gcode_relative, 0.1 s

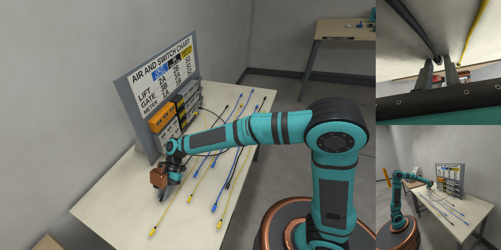R 743 114 15, 14 74 -66, -98 19 0, 22. Camera 409 413 756, 34 -68 -65, -93 -34 -13

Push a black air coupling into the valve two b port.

G91 G1 X0.0 Y0.0 Z0.0 A0.0 B0.0 C0.0 S0.0
